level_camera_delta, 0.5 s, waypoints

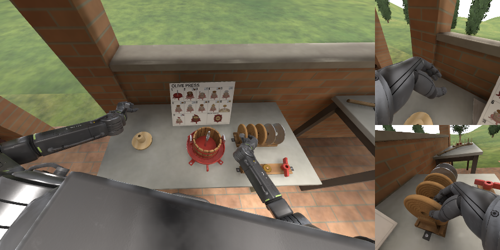R 351 664 355, -3 64 76, 100 0 3, 12, tips 13 24 105, 20 49 105, 6 48 106, -8 34 56, -18 33 50. L -282 495 441, 43 66 62, 79 7 -61, 26, tips 13 -20 104, 18 -59 106, 4 -58 105, -10 -59 102, -23 -60 91. Base. Camera 775, 0 83 55, 100 0 0

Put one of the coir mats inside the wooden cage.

R500456500500500500488t502524492i498487496m499492495r500500496l501501497 L500500500500500500501t500500500m500500500l500501500 B500500500
